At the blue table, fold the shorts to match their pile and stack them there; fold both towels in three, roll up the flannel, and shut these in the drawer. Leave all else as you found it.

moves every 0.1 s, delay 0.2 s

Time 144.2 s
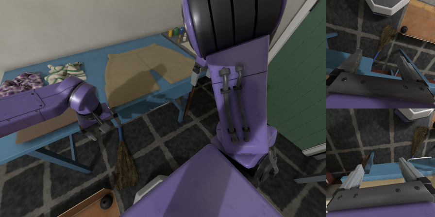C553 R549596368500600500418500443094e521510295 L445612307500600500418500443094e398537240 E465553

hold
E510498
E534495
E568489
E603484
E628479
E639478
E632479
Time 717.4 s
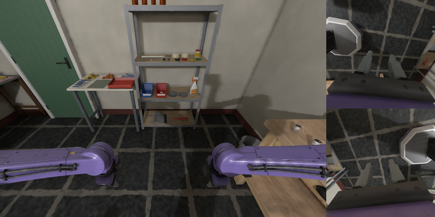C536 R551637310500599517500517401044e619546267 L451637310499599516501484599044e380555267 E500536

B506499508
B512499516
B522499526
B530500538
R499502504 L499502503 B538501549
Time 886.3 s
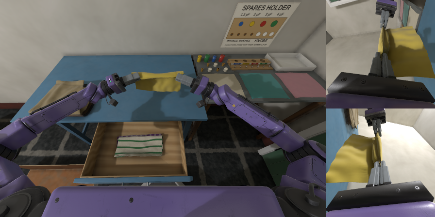C555 R518589359409485539499408461005e620601272 L476589360592485535500592538007e377587272 E500555

R500492497519499500500e496504503 L500492495519500499500
R500492497519499500500e497500505 L500492496519499499500
R500492497519499499500 L500492496519499500500
R500494497519499499500e496501505 L500494497518499500500
R500496497519499499500e496501505 L500497497518500500500
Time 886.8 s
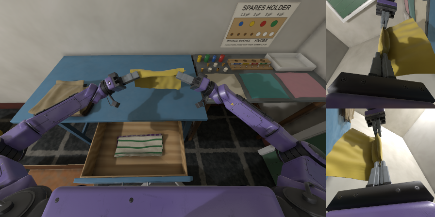C555 R518586358408475531500422437005e618604273 L476586358592476530500578562007e379591272 E500555

R500499497518499500500e496501505 L500499498519501500500
R500500498519500500500 L500500498519501501500
R500500498519500500500e494503506 L500499498519500501500
R500499498518500500500 L500499498518500501500
R500499498512500500500 L500500498513500500500
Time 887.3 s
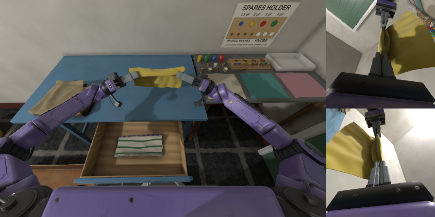C555 R518584357408469523500442418005e616605275 L476584357592468522500558581007e381594274 E500555

R500499499506500500500
hold
R500500500
hold
hold
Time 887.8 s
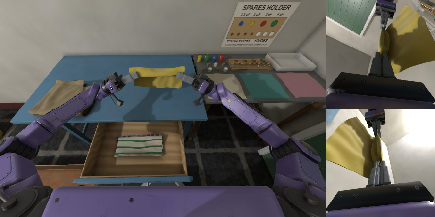C555 R518584356408465517499457410005e615606276 L475584356592465517500543590007e382596275 E500555

hold
hold
R501499499507499500500 L500499498506500501500
R501499499513499500500e495500506 L500498497513500501500
R500499499518499500500 L500499497518500501500
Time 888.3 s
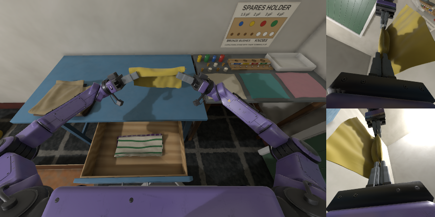C555 R518584356408465517499457410005e615606277 L476584357592465517500544590007e382596275 E500555

R500500498519499500500e495496509 L500500498519500500500
R500501497519500499500 L500500498519500500500
R500500497519500499500 L500500497519500500500
R500500498519500500500 L500500497519500501500
R500500498519499500500 L500501497519500501500
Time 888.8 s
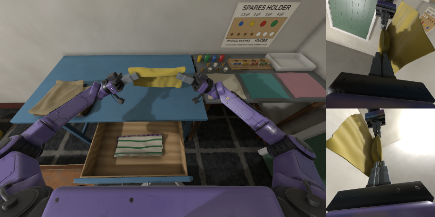C555 R518584356408463509501475403005e613605279 L475584356593463510500525597007e385598277 E500555

R500502499519500500500e494498508 L500502498519500501500
R500503498519500500500 L500504499519500500500
R500505498518500500500 L500505499519500500500
R500506498518500500500 L500505499519500500500
R500506499519500500500 L500505498519500500500
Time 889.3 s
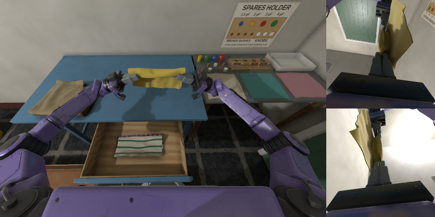C555 R518584355407463497500506400005e610605283 L476584354593463498500494600007e388600280 E500555

R500506499519500500500 L500506499519500500500
R500506499519500500500 L500506498519500500500
R500506498519500500500e492498508 L500506499518500501500
R500506498519500500500e494494509 L500506499518500501500
R500506499519500500500 L500506499518500500500
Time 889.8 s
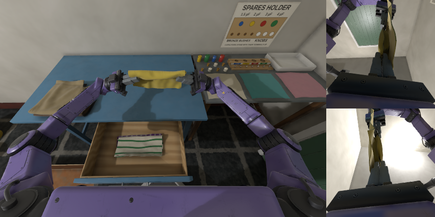C555 R518587354407465488500531405005e606606286 L476587354593464489500469595007e392602283 E500555

R500506499519499500500 L500507499519500500500
R500507499519499500500 L500507499519500500500
R500507499519500500500 L500507499519500501500
R500507499519500500500 L500506499519500500500
R500509499518500500500 L500508498519501501500
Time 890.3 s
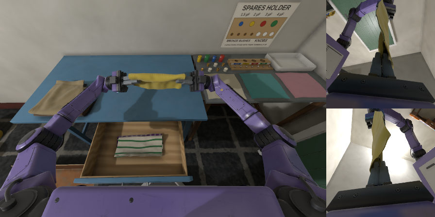C555 R518590354407470477501558419004e603605289 L475590354593470479500442582007e395603286 E500555

R500511498518499499500 L500511498518501501500
R500514498518499499500 L501514498518501502500
R500514498518499498500 L500515499518500502500
R500514498518499498500 L500514498518500503500
R500514498518499498500 L500514498518501502500
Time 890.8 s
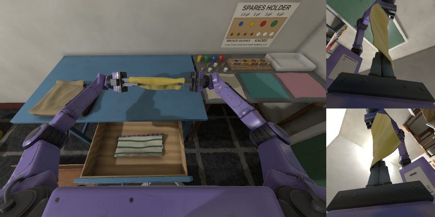C555 R518594353407478470502578437004e599605292 L475594353593477471501422563007e398603289 E500555

R500514499518500498500 L500514498518501502500
R500515499519500498500e499495504 L500515499518501502500
R501515499519500498500e501494503 L500515499518500503500
R501515499518499498500 L500514499518501503500
R501514499518499498500 L500514499518501502500
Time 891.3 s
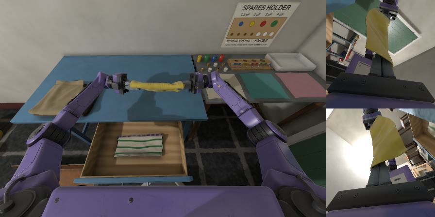C555 R518600353407489465504592460004e598604293 L475600352593489466504408540007e400602291 E500555

R500515499518499498500 L500515499518501502500
R500517498518499497500 L500517499518501503500
R500519498517498496500 L500520498517502505500
R500521497517497495500 L500521498517502506500
R500522498517497494500 L500522497517502506500
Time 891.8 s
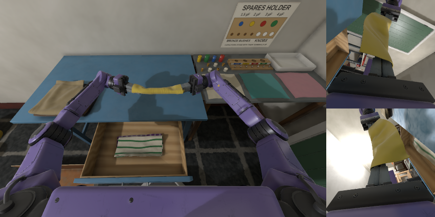C555 R518607352407502462508599486004e597602294 L476607352593501463507401514007e401602291 E500555

R500522498517498494500 L500522498517502506500
R500521498517498494500 L499522498517502506500
R500521498517498494500 L499521498517503506500
R500521499516497494500 L500521498517503507500
R500520499516497494500 L500520498516503507500
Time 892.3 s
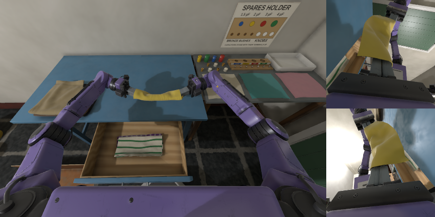C555 R518616351410519462516598512004e598602294 L476616351591518463515402489007e401603291 E500555

R500519498515497494500 L500519498515503507500
R501517497515496493500e502503497 L500517497514504507500
R501517497514496493500 L500516497514504507500
R500517497514496493500 L500516497514504507500
R500516498513496494500 L499516498513504507500
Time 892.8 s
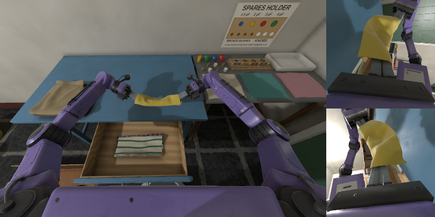C555 R518625351414536464523591534004e599603293 L475625350587536465523409466007e400603290 E500555

R500511498510497495500 L499511499509503505500
L500506499
R500501500502500499500
hold
hold
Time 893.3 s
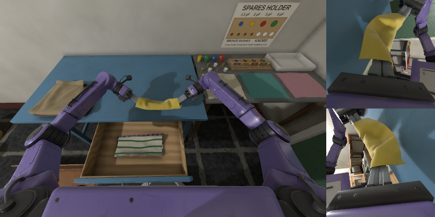C555 R518630350419548467528582550004e599603292 L475630350581548467529418451007e399603290 E500555

R500500500
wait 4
R500502501 L500502501501500500500
R500505503501500500500 L500505503502500500500
R500507504 L499507504
R500508504501499500500 L499508505502500500500
R501508504501499499500 L499508505
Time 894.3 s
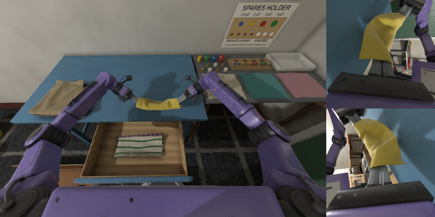C555 R518631350419548467528582551004e599604293 L475631350581548468529418450007e399603290 E500555

R501507504 L500508505502500501500
R501507504502500499500 L500507505
R500507505 L500507505502501501500
R500508505502500499500 L500507505502501501500e508505503
R500507506 L499507506e508504503
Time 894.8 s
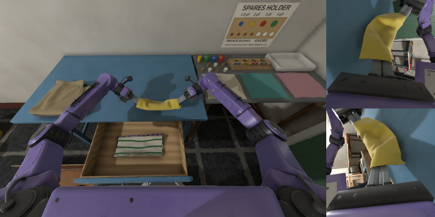C555 R518634352419549467528581552004e597604294 L475634352581550469529420448007e401604290 E500555

R501507507502499499500 L499507507502500501500
R500507507 L500507508
R500507507502499499500 L500508508502500501500
R500508507 L500508507
R501507507502500499500 L499507507501501501500
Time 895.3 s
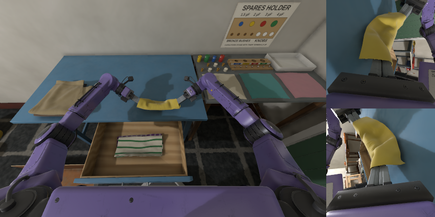C555 R518637355420551468529579554004e594604295 L475637354580551469529421446007e404605292 E500555

R500507507 L499506507501501501500
R500506508 L499505508
R500506510e486502505 L500505509
R500505511e483503506 L500505510
R500505510e483504505 L500505510e513502506
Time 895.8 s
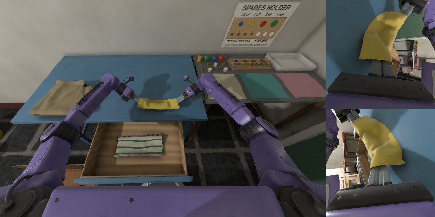C555 R518641358421552469529578556004e591604297 L475640358579552469530422444007e408605294 E500555

L500503507
hold
hold
hold
hold
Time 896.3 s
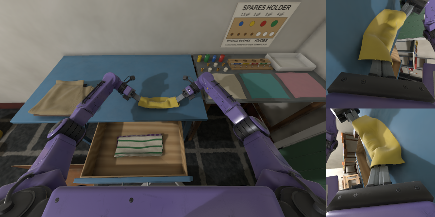C555 R518642361421552469529578556004e586605298 L475642361579553469530422444007e412605297 E500555

hold
R501498494497501499500 L500499493498498500500
R501497487495503499500 L500497486495497501500
R501496481493504498500 L500496480493495501500
R500495479492505499500 L500495479492495501500
R500495479492505499500 L500496479491495501500
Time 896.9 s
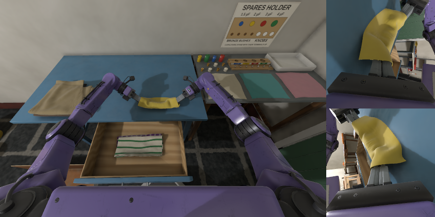C555 R518642360421552469531579553004e587605297 L475642359580552470531422446007e410605295 E500555

R500496480491505499500 L500496480491495501500
R501497481490506498500 L500497481490494501500
R501498481489507498500e516505487 L500498481489493501500
R501498482489508498500 L499499482488492502500
R500499482488508498500 L500499482488492502500e486503485
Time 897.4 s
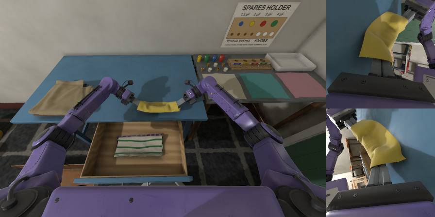C555 R518640351419550469536584541004e596607292 L475640351581550470536416459007e401607289 E500555

R501499483488508497500 L500499483489492502500
R501500482488508497500 L500499483489492502500
R500499482488508497500 L500499483488492502500
R500499482488508498500 L500500482488492502500
R500499482488508498500 L500499482488492502500
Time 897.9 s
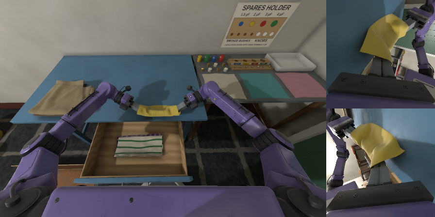C555 R518640344417548470543588521004e603608286 L475640343583547471543412478007e395607283 E500555

R501500482489508498500 L500499482488492502500
R501500481488508497500 L500500481488491503500
R501501481488509497500 L500502481487491503500
R501502480487510497500e515499484 L499503480487490503500
R500503480488511497500e515499483 L500503480487490503500
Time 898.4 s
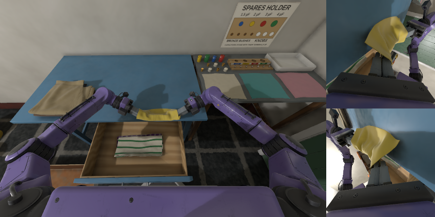C555 R518640336415546473547588500004e610608281 L475640336585545473547412500007e389606277 E500555

R500503480488511496500e514498483 L500503480488489503500
R500502480488510496500 L500503480488489503500
R501503480487510496500 L500503479487489503500
R501503481488510497500 L500503481488490503500e489494484
R501502486491507498500 L500502486491493502500
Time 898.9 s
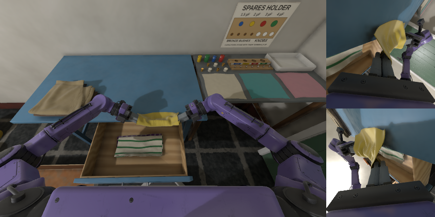C555 R518641328414545478550583477004e616607274 L475641327587545479549416523007e382603270 E500555

hold
R500500498
hold
hold
hold
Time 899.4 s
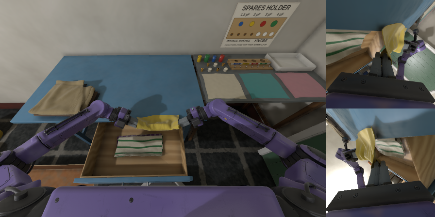C555 R518641322413545480550579463004e620605270 L475642322587545482549421538007e379601265 E500555

hold
hold
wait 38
R500500495 L500500495
R500500489 L500500489
R500500484 L500500484
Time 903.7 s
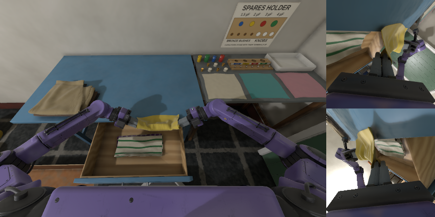C555 R518642322413545480550579463004e620605270 L475642322587545482549421537007e379601265 E500555

R500500483500501500500 L500499483500501500500
R500500483 L499499484
R500500484 L500499484
R501500484 L499500484
R500500484 L500500484
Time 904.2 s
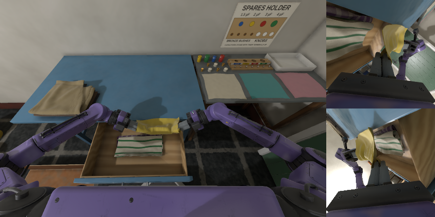C555 R518642317413545481549579463004e622603267 L475642317587545481549421537007e377599262 E500555

R500500488 L500500488
L500500494
hold
hold
hold
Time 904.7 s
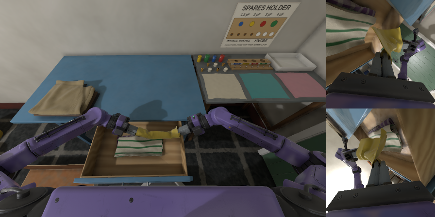C555 R518642311413545481549579463004e625602264 L475642311587545481549421537007e375596259 E500555

hold
hold
hold
hold
hold
